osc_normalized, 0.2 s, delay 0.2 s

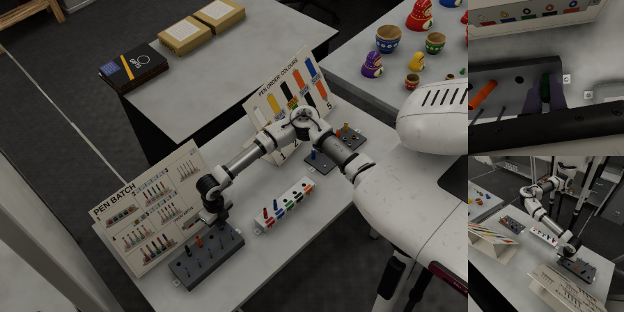R 676 288 69, 0 0 -100, 8 -100 0, 13. Base. Camera -41 640 1362, 54 -35 -77, -66 -74 -13

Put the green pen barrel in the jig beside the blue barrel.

[-0.006, -0.016, 0.223, 0.000, 0.000, 0.000, 1.00, 0.000, 0.000, 0.000]
